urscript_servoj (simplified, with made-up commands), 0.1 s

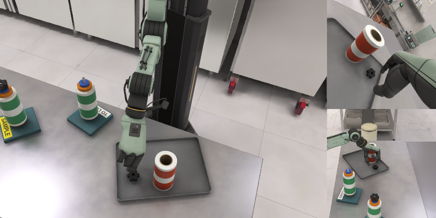R joints -31 18 84 -6 -63 -14, 626 309 82, 16 -20 -97, 75 66 -1, 29, tips 20 23 148, 20 89 150, 8 53 89, -13 48 79. Torso joints 842. Camera 1019 675 917, -57 -37 -73, -60 80 7
servoj([-0.5405, 0.3102, 1.4658, -0.1027, -1.1075, -0.2492])
rq_move(191)
set_thumb([0.020, 0.023, 0.148])
set_index([0.020, 0.089, 0.150])
set_middle([0.008, 0.053, 0.089])
set_ring([-0.013, 0.048, 0.079])
set_torso([0.842])

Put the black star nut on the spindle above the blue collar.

servoj([-0.5674, 0.3489, 1.3638, -0.1271, -1.0365, -0.2161])
rq_move(190)
set_ring([-0.013, 0.048, 0.080])
